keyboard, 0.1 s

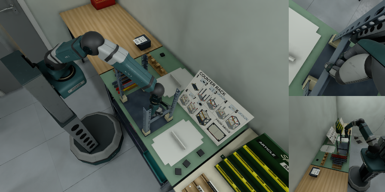R 97 898 461, 55 80 23, -74 60 -31, 0, tips 36 52 117, 21 47 122, 5 40 64. Base. Camera 1908, 0 84 54, 100 0 0

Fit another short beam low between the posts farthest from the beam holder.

> d1 f3 s2
